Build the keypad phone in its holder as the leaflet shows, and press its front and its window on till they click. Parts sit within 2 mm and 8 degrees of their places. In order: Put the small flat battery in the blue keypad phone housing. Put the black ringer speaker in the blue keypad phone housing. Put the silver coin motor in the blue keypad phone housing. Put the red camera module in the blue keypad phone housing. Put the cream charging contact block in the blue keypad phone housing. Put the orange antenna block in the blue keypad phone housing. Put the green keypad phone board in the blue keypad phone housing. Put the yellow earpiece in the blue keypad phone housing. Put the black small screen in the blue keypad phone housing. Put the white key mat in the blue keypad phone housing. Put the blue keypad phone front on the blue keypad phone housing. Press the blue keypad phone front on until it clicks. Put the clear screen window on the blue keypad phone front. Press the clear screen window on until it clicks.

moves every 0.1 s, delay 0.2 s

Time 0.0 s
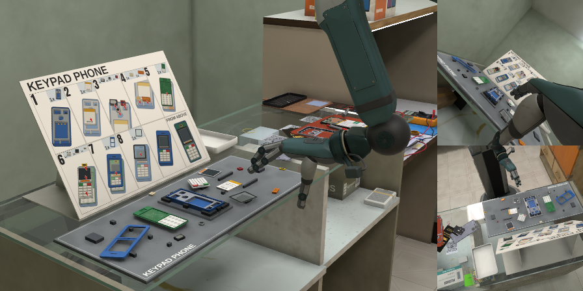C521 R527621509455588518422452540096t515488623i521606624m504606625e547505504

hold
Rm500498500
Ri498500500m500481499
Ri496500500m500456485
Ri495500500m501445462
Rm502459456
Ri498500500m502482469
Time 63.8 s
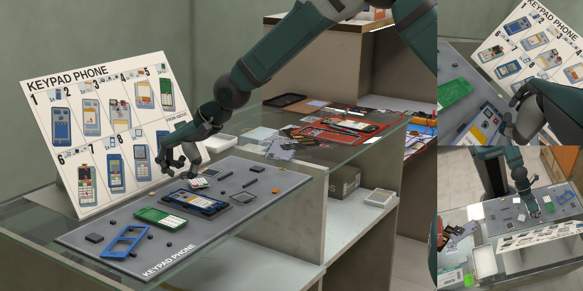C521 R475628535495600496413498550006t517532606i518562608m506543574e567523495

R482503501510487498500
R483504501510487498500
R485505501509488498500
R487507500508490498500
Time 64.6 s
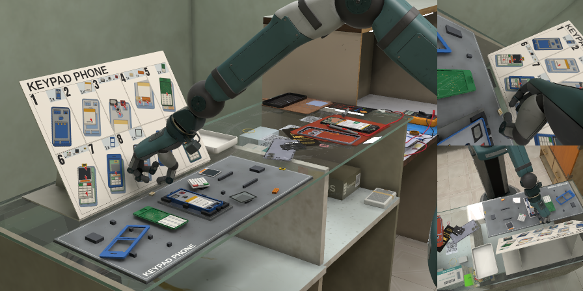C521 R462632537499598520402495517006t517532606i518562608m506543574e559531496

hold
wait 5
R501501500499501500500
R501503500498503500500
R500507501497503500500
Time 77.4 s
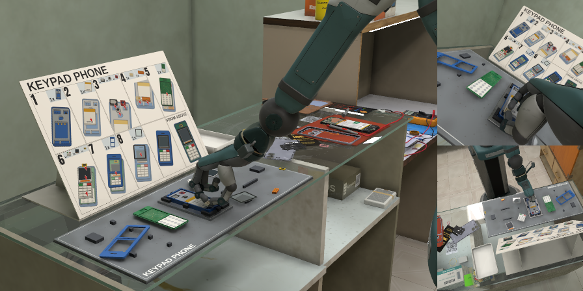C521 R493633513483597485420495560000t518535607i519556608m507544568e577514487

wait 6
R500501500
R500502500
R500504500
R500504500
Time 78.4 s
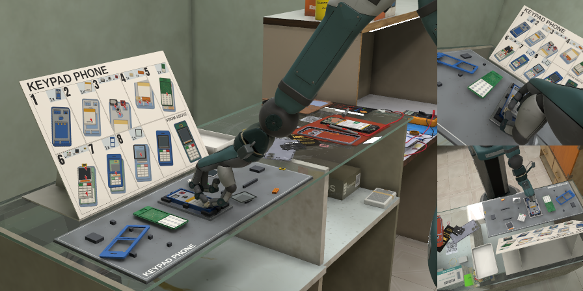C521 R493634513483597485420495560000t518535607i519556608m507544568e576514487

R500504500
hold
hold
hold
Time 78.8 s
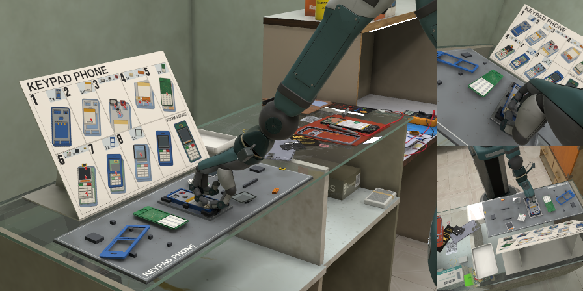C521 R492635513483597485420495560000t518535606i519556608m507544568e575515487

Rt500503499i501497499
Rm500500499
Ri501496498m500500498
hold
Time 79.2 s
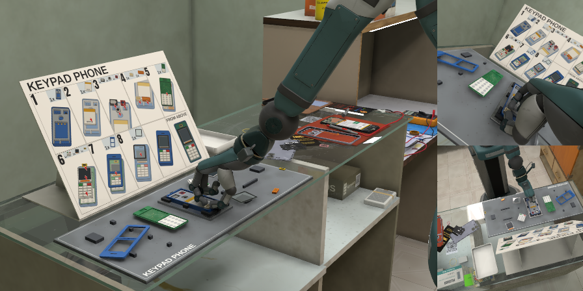C521 R492635513483597485420495560000t518535606i519556608m507544568e575515487

Rm500500498
hold
hold
Rt500502499i500498499
Rt500501500i500499500m500500501
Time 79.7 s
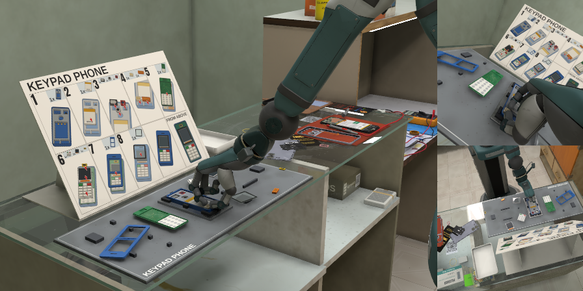C521 R492635513483597485420495560000t518535606i519556608m507544565e575515487

Rt500498500i500502500
R500501501t500496500i500504500
hold
hold
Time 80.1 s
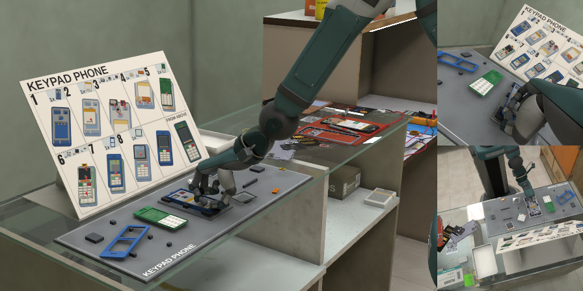C521 R492635513483597485420495560001t518535606i519557608m507544566e575515487

R500501500
Rt500498501
R500499500
R500496500
R500492500
